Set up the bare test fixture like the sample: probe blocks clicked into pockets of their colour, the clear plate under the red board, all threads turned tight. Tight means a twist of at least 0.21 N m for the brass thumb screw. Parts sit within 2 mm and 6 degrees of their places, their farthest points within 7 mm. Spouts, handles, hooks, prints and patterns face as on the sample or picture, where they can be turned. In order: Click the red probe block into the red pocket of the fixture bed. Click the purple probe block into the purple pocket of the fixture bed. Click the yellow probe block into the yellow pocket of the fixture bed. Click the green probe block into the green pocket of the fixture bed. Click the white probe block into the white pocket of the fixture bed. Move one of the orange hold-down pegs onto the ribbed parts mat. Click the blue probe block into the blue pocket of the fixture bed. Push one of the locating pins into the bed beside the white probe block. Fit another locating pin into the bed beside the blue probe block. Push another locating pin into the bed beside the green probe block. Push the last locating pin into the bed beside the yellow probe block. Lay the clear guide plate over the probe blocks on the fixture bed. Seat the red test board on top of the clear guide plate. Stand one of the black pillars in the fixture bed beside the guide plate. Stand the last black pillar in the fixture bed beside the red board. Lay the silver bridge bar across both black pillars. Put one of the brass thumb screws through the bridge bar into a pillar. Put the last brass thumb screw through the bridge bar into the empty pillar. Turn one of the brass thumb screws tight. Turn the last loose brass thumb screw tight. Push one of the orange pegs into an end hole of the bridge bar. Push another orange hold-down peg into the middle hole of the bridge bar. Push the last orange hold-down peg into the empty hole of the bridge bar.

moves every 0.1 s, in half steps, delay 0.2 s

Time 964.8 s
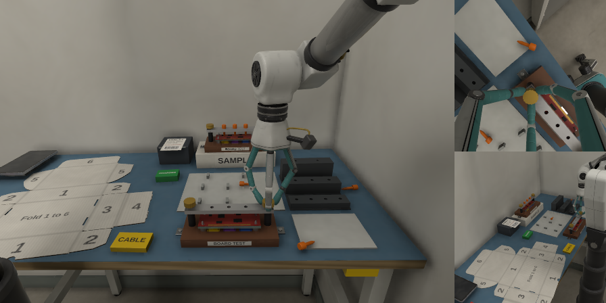C524 R522588373499600500406499467021t500484698i515508699m486510698e545463305

R498496499499524498500
R498496499500526500500
R498496499500526500500
R498496499500526500500t501530488i455484477m535469478
R498496499500526500500
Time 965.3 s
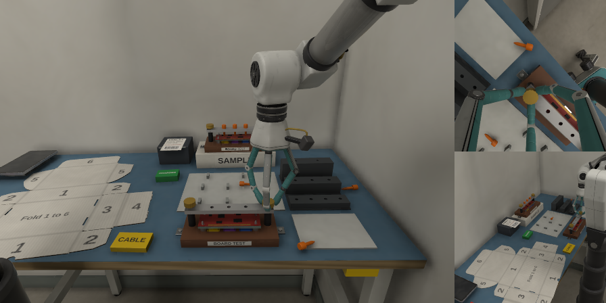C524 R522588373500600500403500477021t500484698i515508699m486510698e545463305

R498496499500526500500
hold
hold
R498496499500506500500t501529488m534468478
hold
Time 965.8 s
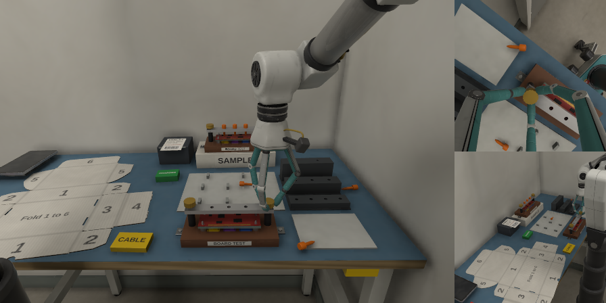C524 R522588373500600500400500493021t500484698i515508699m486510698e545463305

hold
hold
R498496499499510498500t501529488i454485477m534467478
R498496499499518498500
R498496499499524498500
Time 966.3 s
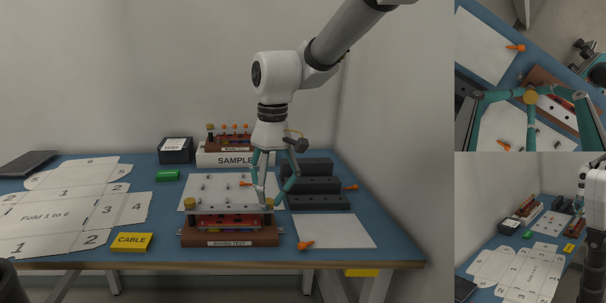C524 R522588373499600500400499495021t500484698i515508699m486510698e545463305

R498496499502526499500
R498496499502526499500
R498496499500526500500
R498496499500526500500
R498496499500526500500t501529488i453486476
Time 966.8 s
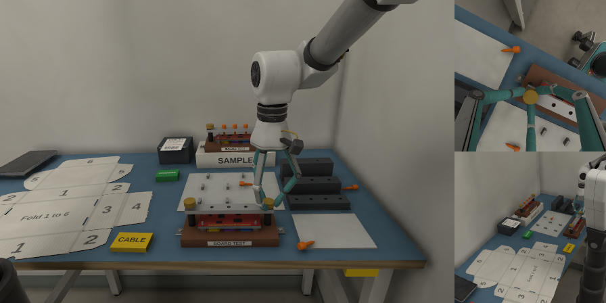C524 R522588373500600500401500510021t500484698i515508699m486510698e545463305

R498496499500520500500
hold
Rt501529488i453487476m533466477
hold
hold
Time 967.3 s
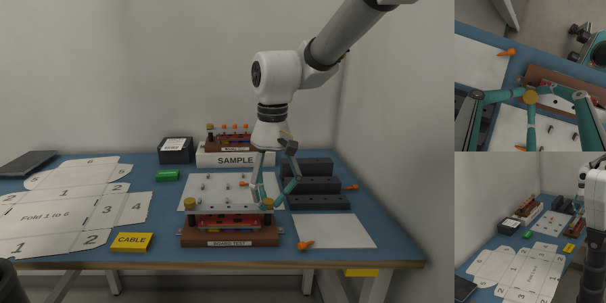C524 R522588373500600500403500523020t500484698i515508699m487510698e545463305

R498496499499510498500
R498496499499518498500t501529489i452487476m532465478
R498496499500524500500
R498496499500528500500
R498496499500528500500
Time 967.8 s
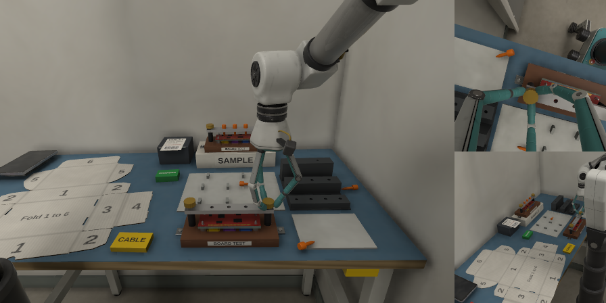C524 R522588373500600500404500528020t500484698i515508699m487510698e545463306

R498496499500528500500
R498496499500528500500t501529489i451489476m532464478
R498496499500528500500
hold
hold
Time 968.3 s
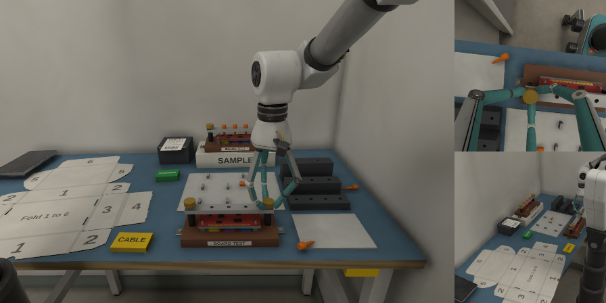C524 R522588373499600500410500544020t500484698i515507699m487510698e545463305

Rt501528488i450490475m531463477
Rt501528489i450491475
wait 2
Rt501515495i475491490m518484491
Rt500500499i500499500m500500501
R498496499501500498500t500499500i501500500m499500500
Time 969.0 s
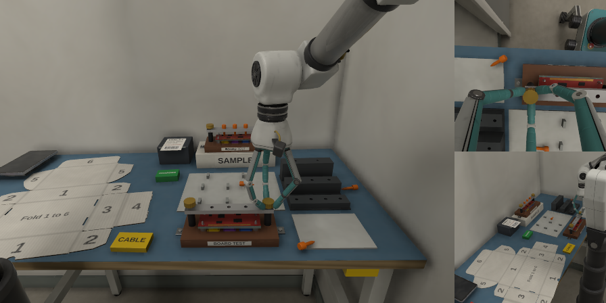C524 R522588373499600500413500549020t500484698i515508699m487510698e545463306

R497496497499498498500t500499500i500502500m498500500
R497496497500494500500t500499500i500502500m498500500
R496496499500494500500t500498500i500502500m498500500
R496496499500494500500t500496500i502502500m497501500
R496494499500494500500t500498500
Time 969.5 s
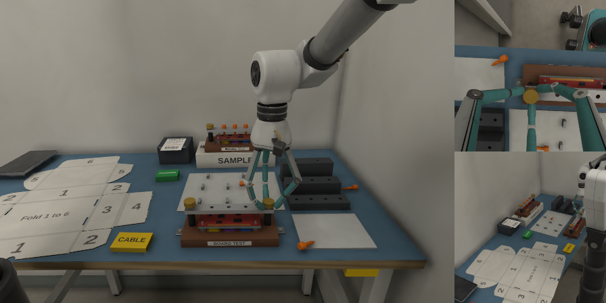C524 R522588373500600500412500548026t500481698i519508699m485512699e545463305

R497488497t500498500i502502500m497501500
R497480497500496500500t500498501m497500500
R497476497i501502500
R496478499t500498501
R498484499
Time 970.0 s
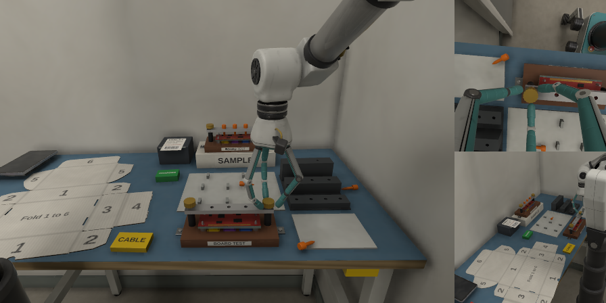C524 R522587373500600500411500545033t500478699i521511699m481513699e545462305

R498490501t500499500m499500500
Rm499500501
hold
hold
R483496499500496500500e502494506
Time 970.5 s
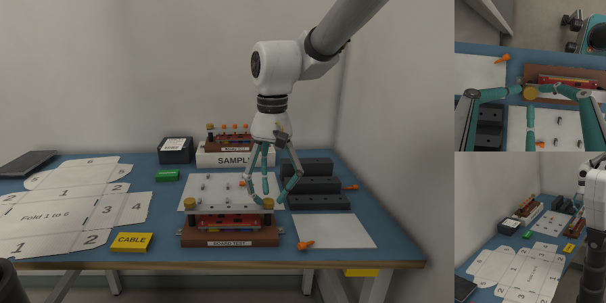C524 R522584374500600500410500544037t500475699i521512699m478513700e545460304

R466492500500488500500
R439488499500480500500
R414486499500472500500
R391482499500466500500
R377480500500462500500
R367482502500460500500
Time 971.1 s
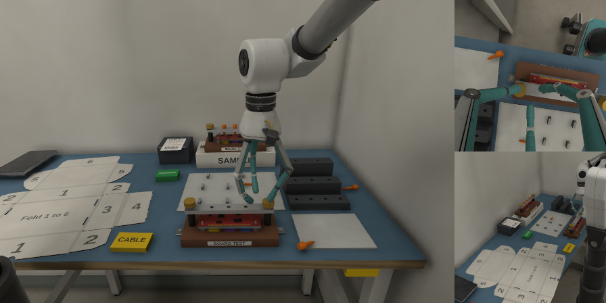C524 R515583374500600500407500536037t500475699i521512699m478513700e545461306

R365488501500460500500
R373498501500462500500
R385510501500464500500
R408522500500470500500
R433532499500476500500
